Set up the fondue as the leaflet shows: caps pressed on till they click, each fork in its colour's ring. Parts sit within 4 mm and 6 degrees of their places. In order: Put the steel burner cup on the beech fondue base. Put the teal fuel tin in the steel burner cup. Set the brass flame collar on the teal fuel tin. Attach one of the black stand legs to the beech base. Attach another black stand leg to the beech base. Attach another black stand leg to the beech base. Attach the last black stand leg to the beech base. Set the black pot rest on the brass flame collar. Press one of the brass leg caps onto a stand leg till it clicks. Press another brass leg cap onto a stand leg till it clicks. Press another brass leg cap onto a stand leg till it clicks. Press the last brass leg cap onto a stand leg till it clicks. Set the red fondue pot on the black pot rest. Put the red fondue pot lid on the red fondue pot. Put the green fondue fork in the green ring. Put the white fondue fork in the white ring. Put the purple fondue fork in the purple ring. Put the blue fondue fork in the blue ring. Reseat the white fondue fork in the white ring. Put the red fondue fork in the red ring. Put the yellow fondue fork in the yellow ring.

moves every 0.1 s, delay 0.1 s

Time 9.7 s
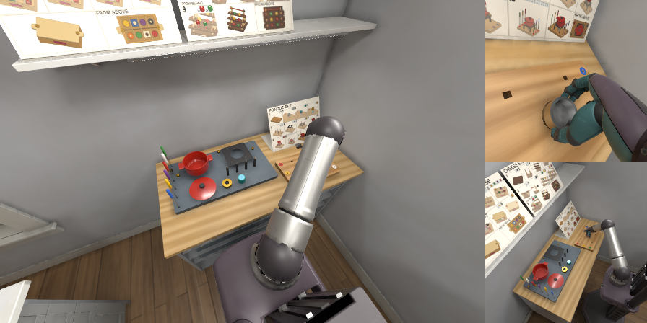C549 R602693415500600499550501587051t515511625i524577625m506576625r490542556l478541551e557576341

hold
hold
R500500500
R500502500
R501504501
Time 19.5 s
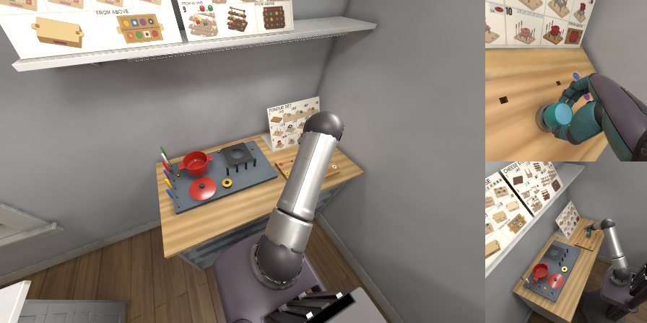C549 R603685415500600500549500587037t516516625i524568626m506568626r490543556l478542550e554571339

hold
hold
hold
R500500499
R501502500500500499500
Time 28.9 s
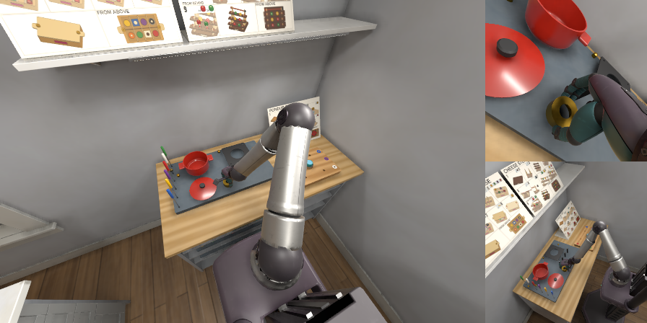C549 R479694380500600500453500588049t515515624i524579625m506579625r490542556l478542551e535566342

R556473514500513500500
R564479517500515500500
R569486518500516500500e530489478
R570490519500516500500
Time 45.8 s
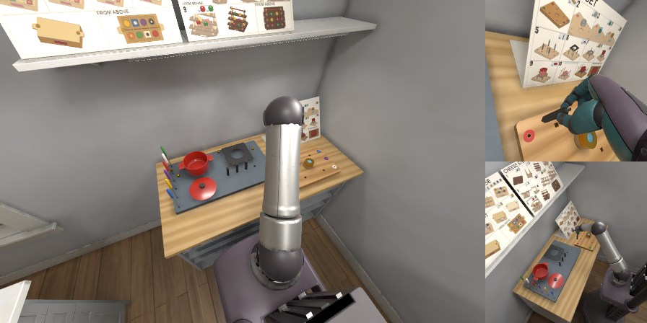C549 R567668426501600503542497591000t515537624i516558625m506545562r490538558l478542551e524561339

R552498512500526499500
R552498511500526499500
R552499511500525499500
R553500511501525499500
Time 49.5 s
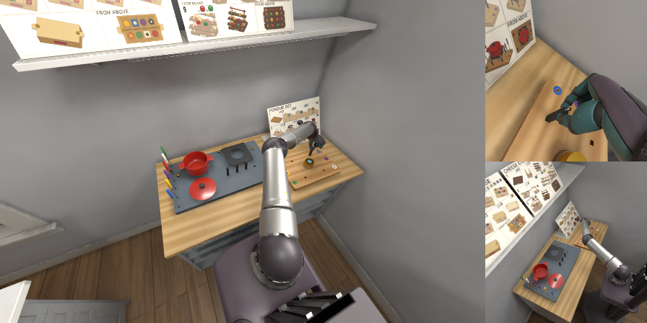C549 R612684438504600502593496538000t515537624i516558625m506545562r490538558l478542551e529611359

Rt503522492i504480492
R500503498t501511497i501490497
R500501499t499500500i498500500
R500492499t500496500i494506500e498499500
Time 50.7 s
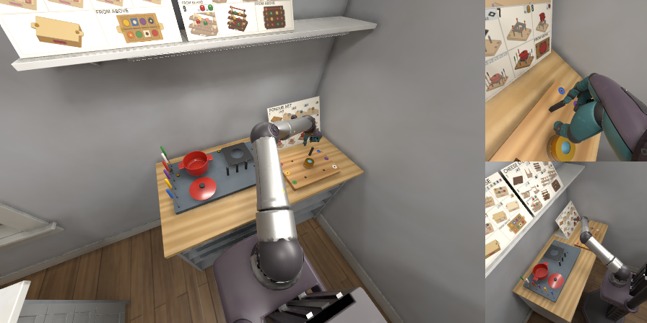C549 R597669434503600503582496558022t515522624i515573625m506543573r490540564l478540556e518591356

R437493482500474500500
R437495482500474500500r500500501l500500502
R437496482500474500500
R437497483499474501500
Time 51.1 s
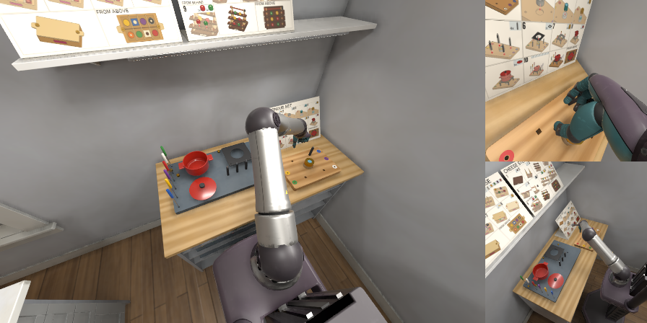C549 R578667429502600503562496578022t515521624i515573625m507544574r490540566l478540559e513572347

R438497483499473501500l501499501
R439498483500473501500
R438499483500473500500
R438499483500474500500
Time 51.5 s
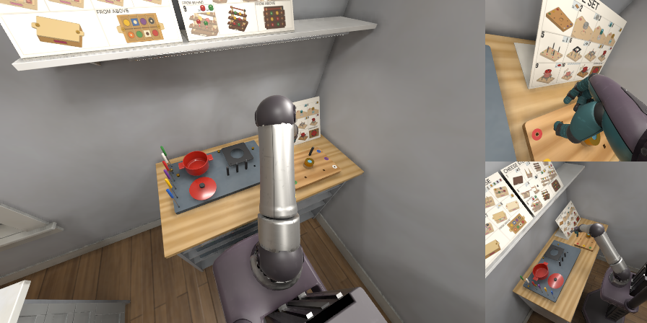C549 R558667424501600503537497593022t515521624i515573625m507544574r490540566l479539560e520559337

R438500483500474500500
R438501483500474501500
R439501483500474501500
R439502483500474501500
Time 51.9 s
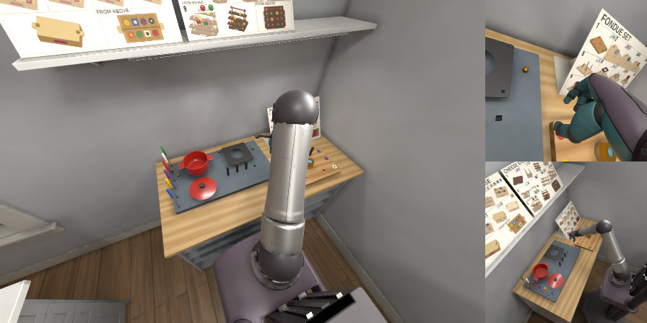C549 R538667419500600503509497600022t515521624i515573625m507544574r490540566l479539560e528552331

R439503483500474501500
R439507483500474501500
R440510483500474501500
R448515485500477501500
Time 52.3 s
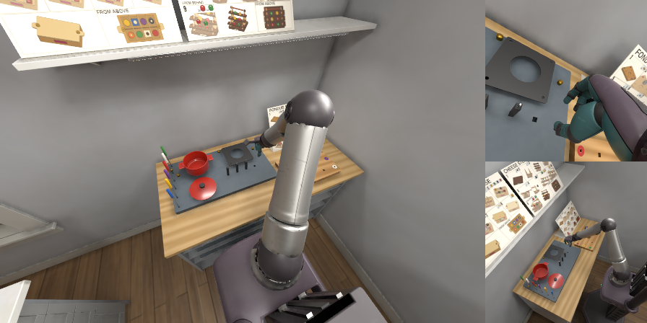C549 R518669414500600503480497598022t515521624i515573625m507544574r490540566l479539560e535551328

R458517488500482501500
R474514492500489501500
hold
R495503497
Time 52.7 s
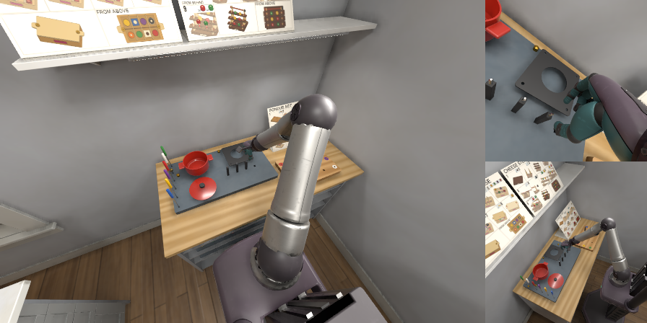C549 R506674410499600502462497592022t515521624i515573625m507544574r490540566l479539560e540555331

hold
hold
hold
R499510497500501499500t500504500i500496500
R498520495
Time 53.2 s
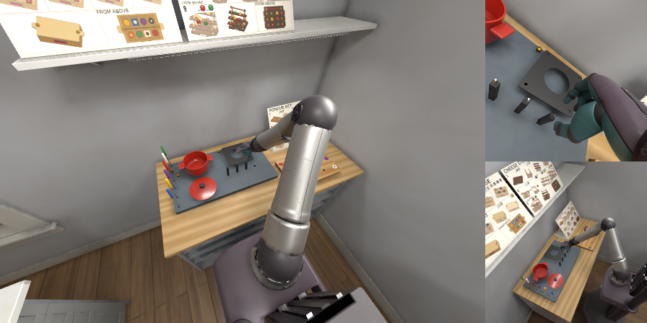C549 R505675410498600502461497592022t515521624i515573625m507544574r490540566l479539560e541556332

R498527495501501499500t500504500i500496500
R499526496t500504500i500496500e514520515
R501518498i500496500e512515511
Rt500503500i500496500e507509507
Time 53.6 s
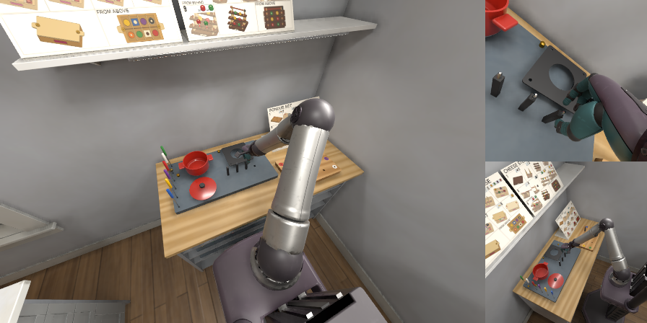C549 R504682409499600503462497592015t515526624i515568625m507544574r490540566l479539560e543560336

R500503499t500503500i500496500
Rt500504500i500496500
Rt500504500i500495500
Rt500504500i501495500
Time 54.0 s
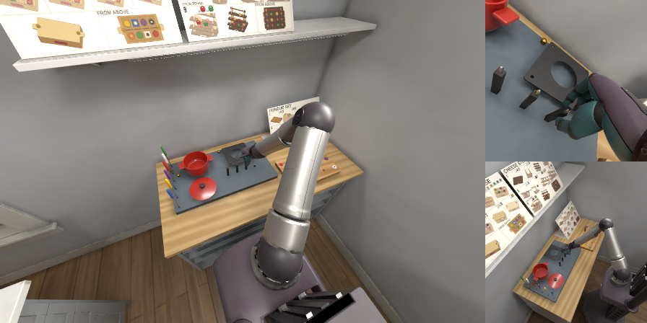C549 R504685409499600503462497592009t515530624i515564625m507544574r490540566l479539560e545563337

Rt500504500i501495500
Rt500504500i501495500
Rt500504500i500495500
Rt500504499i500495499
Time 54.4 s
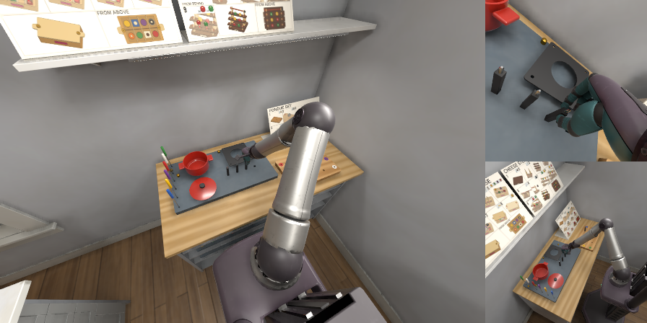C549 R504685409499600503462497592002t515534624i516559626m507544574r490540566l479539560e545563337

Rt501512496i502488495m500500498r500500498l500500498
Rt502520492i504480491m500500497r500500497l500500497
Rt502522491i504479490m500500497l501500497
Rt502522491i503478490m500500497r500500497l501500497
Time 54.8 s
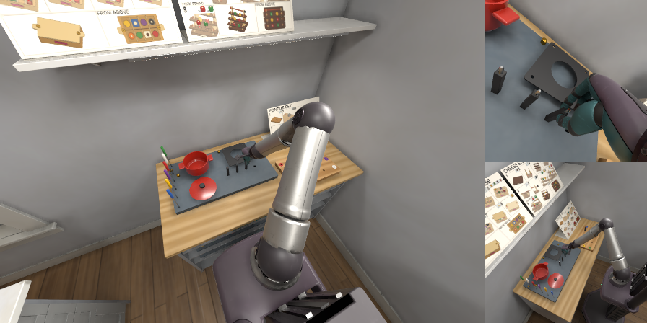C549 R504685409499600503462497592000t515535624i517557625m507544572r490540565l479539558e545563337

Rr500499497
Rr500498497
Rr500498497
hold
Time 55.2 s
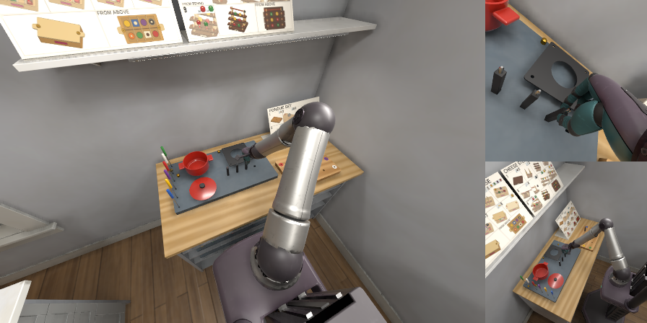C549 R504685409499600503462497592000t515536624i516556625m507544569r491539561l479539555e545563337

hold
hold
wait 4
R500491499
R500482499
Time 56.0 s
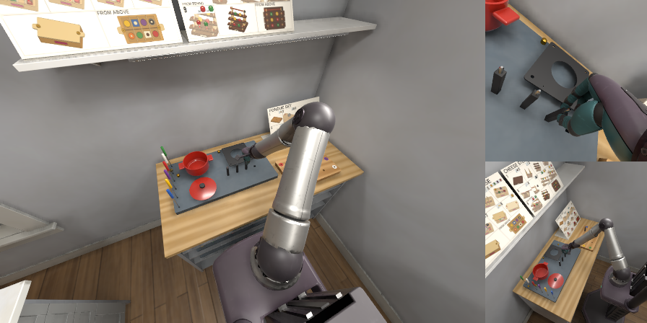C549 R504685409499600503462497592000t515536624i516556625m507544569r491538559l479539555e545563337

R501474499500501500500
R504470499500502500500
R515467498500506500500
R530466498500511500500
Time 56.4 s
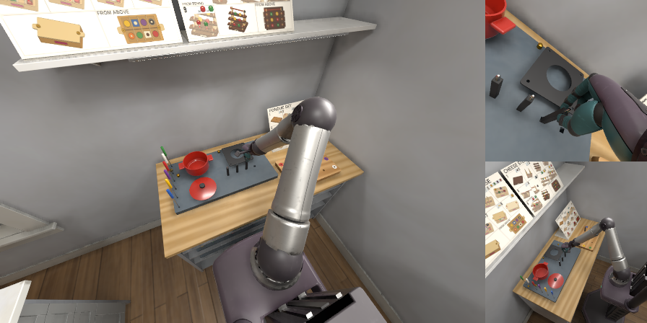C549 R505677409499600503463497593000t515536624i516556625m507544569r491538559l479539555e542558334

R548469497500517500500
R561474497500522500500
R568480497500525500500
R570485496500526500500
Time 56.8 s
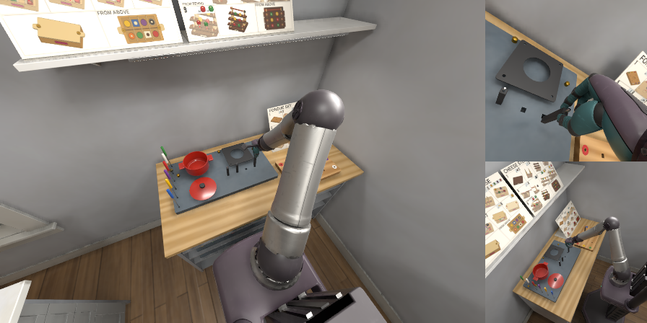C549 R520668408500600503481497598000t515536624i516556625m507544569r491538559l479539555e539550326

R571489496500526500500
R571491496500526500500
R572493497500526499500
R571494497500526499500
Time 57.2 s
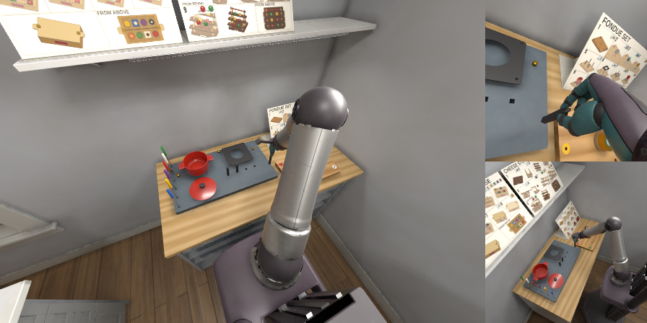C549 R542665408500600503510497599000t515536624i516556625m507544569r491538559l479539555e537547322

R571495496500526499500
R571496496500526499500e479508515
R571497496500526499500e477513520
R571498496500526499500e476518525
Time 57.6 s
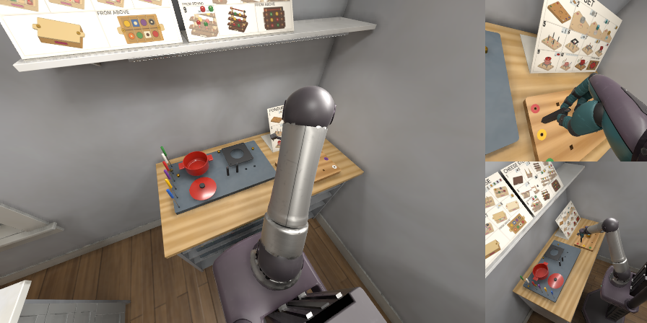C549 R565664407501600503538497593000t515536624i516556625m507544569r491538559l479539555e532547324

R571499496500526499500e478523529
R571499497501526499500e480529533
R571500496501526499500e483535536
R571501496501526499500e487541538
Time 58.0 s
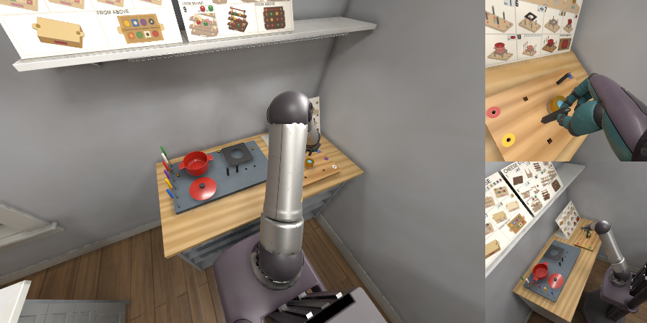C549 R588664406502600502563497578000t514536624i516556625m507544569r491538559l479539555e526554332

R571504496500526499500e493547539
R570507496500526499500
R569512496500526499500
R566517496500525499500
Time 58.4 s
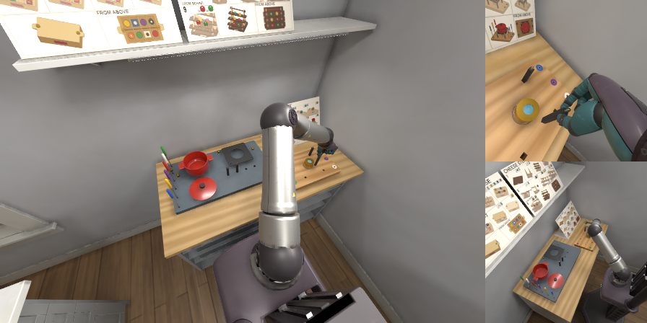C549 R610665405503600502582497557000t514536624i516556625m507544569r491538559l479539555e523567344

R553524497500520499500
R538528497500514499500
R521522498501508500500
R509512498501504500500
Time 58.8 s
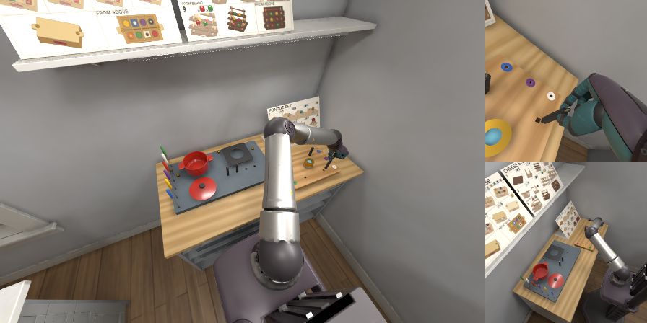C549 R627673404503600501592497538000t514536624i516556625m507544569r491538559l479539555e528585353

hold
R500500498
hold
hold
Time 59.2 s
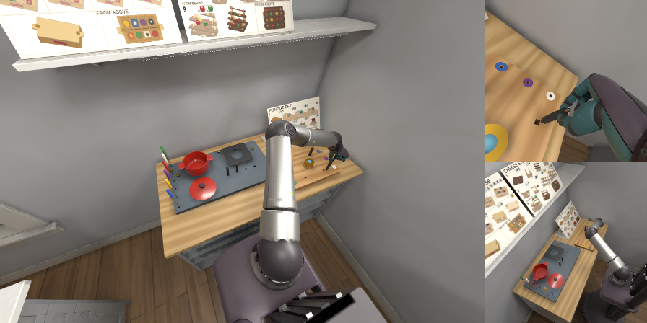C549 R628675404503600501593497536000t514536624i516556625m507544569r491538559l479539555e530588355

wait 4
R498499499
R496501500500501500500
R495502501
R494503502500502500500
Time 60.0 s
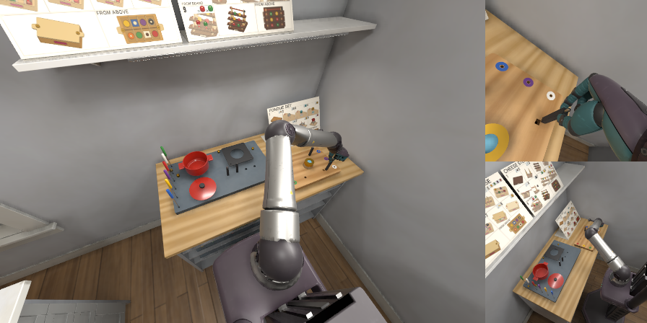C549 R628676405503600501593497536000t514536624i516556625m507544569r491538559l479539555e530588355

R495503502
R495504502
R496504501500501500500
R497504501
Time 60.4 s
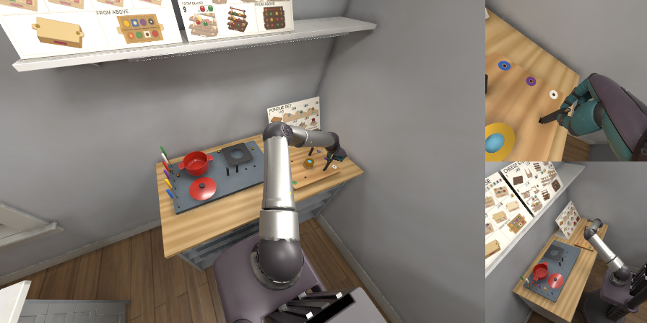C549 R626677405503600501594497534000t514536624i516556625m507544569r491538559l479539555e528590355

R498505500
R499506499
R499506499
R499507498
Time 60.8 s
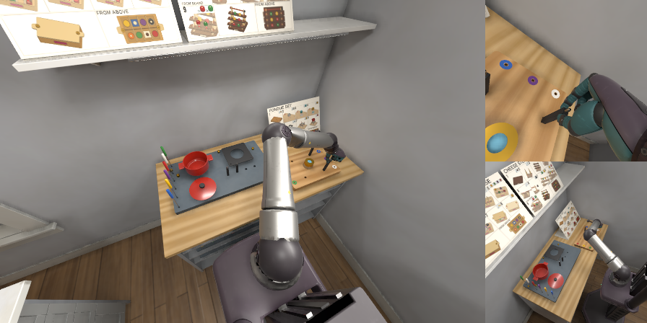C549 R626679406503600501594497534000t514536624i516556625m507544569r491538559l479539555e528592356

R499509498500500500500
R499499499
hold
hold
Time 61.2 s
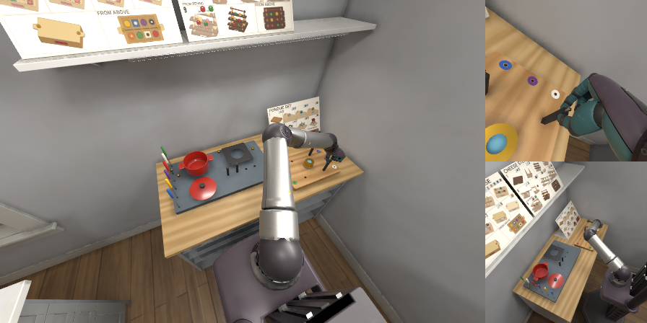C549 R626679406504600501594496534000t514536624i516557625m507544569r491538559l479539555e528592356

R500499498
hold
hold
R499495498
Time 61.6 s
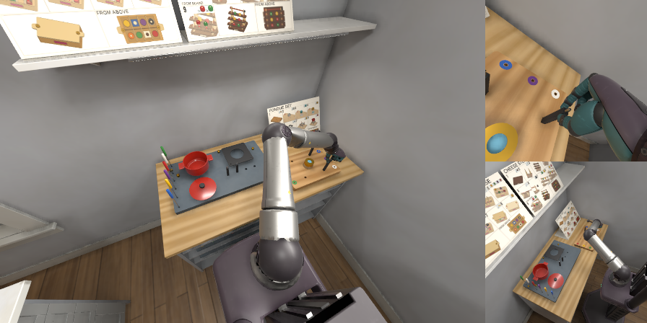C549 R626679406503600501594496534000t514536624i516557625m507544569r491538559l479539555e528592356

R500492498
R504489496
R508488495
R508490495
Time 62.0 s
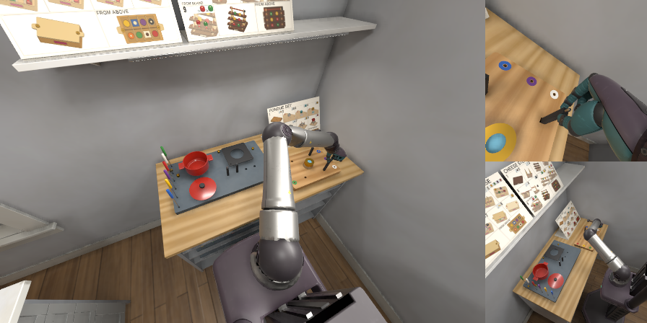C549 R627677405503600501594497534000t514536624i516557625m507544569r491538559l479539555e528591356

hold
hold
hold
R500499498
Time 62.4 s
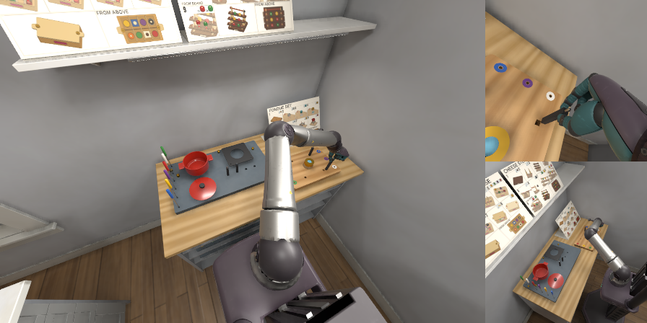C549 R628675405503600501594497534000t514536624i516557625m507544569r491538559l479539555e529590355

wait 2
R498500500
R497502501
R496503502
R495504502
R495504502
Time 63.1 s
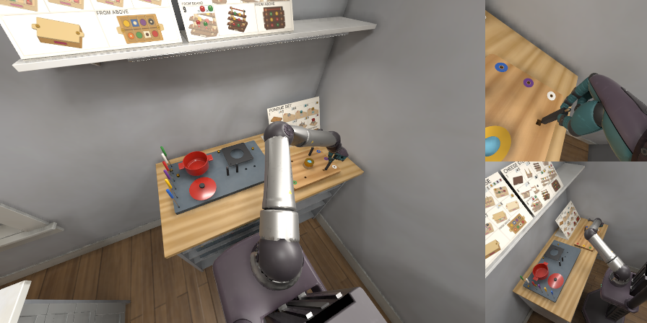C549 R628676405503600501594497534000t514536624i516557625m507544569r491538559l479539555e529590355

R496505501
R498505500
R499506499
R499506499
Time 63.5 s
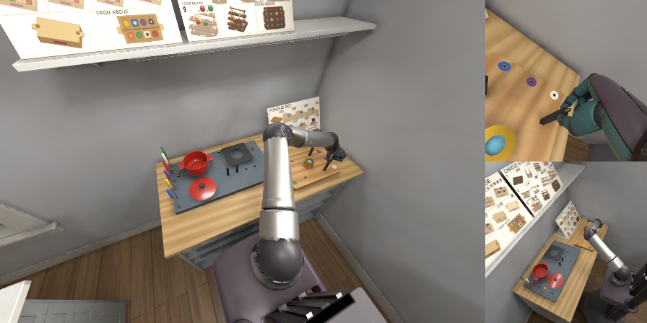C549 R627678406503600501594497534000t514536624i516557625m507544569r491538559l479539555e528591356

R499506498501500499500
R498508498
R500499499500500500500
hold
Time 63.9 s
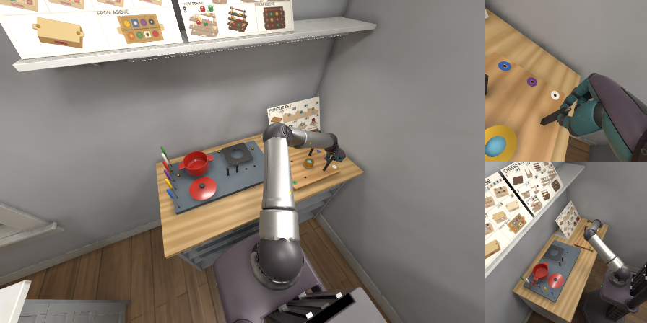C549 R627679407504600502594495534000t514536624i516557625m507544569r491538559l479539555e528592356

hold
hold
R499499498
hold
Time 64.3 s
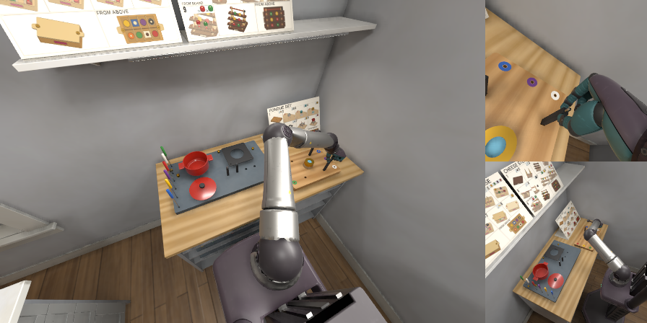C549 R627679407504600501594496534000t514536624i516557625m507544569r491538559l479539555e528592356

hold
R500496498501501500500
R500493498
R504489497
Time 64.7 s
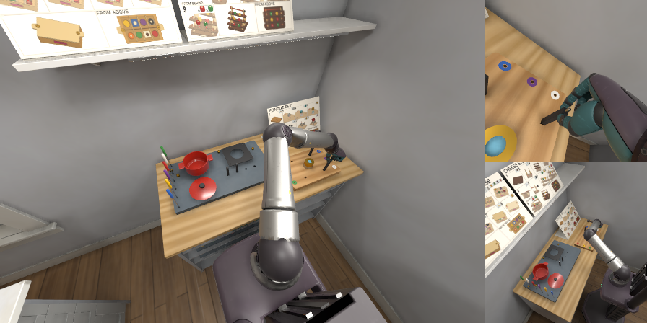C549 R627679406504600501594496533000t514536624i516557625m507544569r491538559l479539555e528592356

R508488495
R508490495
hold
R502496497
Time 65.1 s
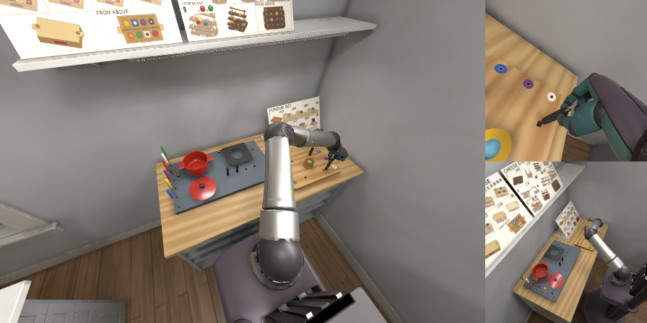C549 R629676405504600502594496533000t514536624i516557625m507544569r491538559l479539555e529590355

hold
hold
hold
hold
